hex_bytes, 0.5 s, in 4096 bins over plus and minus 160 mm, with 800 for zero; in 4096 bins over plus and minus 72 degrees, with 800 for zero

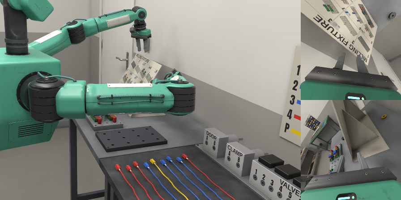R 21 418 1479, -54 49 69, 82 50 28, 41. L -30 252 1838, 15 97 21, -81 0 58, 37. Base. Camera 549, 2 29 96, 100 -6 0

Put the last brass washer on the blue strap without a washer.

80B804A5980E805809A1B800800800800800800AAA800800800
